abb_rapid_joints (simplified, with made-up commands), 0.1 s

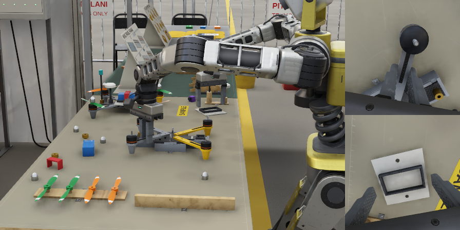R joints 102 73 -119 95 -88 72 -106, 416 -424 39, 0 0 -100, 80 60 0, 96. L joints 99 15 -119 71 -73 68 105, 526 89 47, 0 1 -100, 82 -58 0, 18. Torso joints 421. Base. Camera 32 1699 619, 24 -93 -28, -97 -25 0
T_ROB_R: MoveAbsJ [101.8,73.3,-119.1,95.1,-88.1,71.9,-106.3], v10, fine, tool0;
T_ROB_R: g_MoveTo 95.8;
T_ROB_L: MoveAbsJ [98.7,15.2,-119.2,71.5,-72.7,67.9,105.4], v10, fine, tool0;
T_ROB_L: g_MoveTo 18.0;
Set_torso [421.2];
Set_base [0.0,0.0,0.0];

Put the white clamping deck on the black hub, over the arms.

T_ROB_R: MoveAbsJ [102.1,72.1,-122.9,94.2,-87.7,68.2,-106.3], v200, fine, tool0;
T_ROB_L: MoveAbsJ [97.6,14.9,-119.6,71.0,-73.3,67.0,105.5], v80, fine, tool0;
T_ROB_L: g_MoveTo 0.0;
